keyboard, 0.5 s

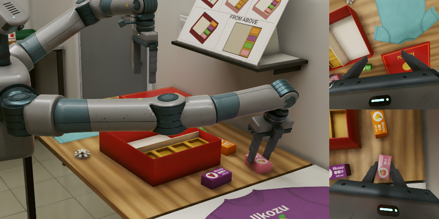R 311 679 1472, -14 93 33, 92 0 39, 46. L -65 502 1797, 0 100 0, -43 0 90, 128. Base. Camera 714, 1 33 94, 100 -2 0

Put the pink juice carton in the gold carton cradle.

R> a40 r32 s28 x2
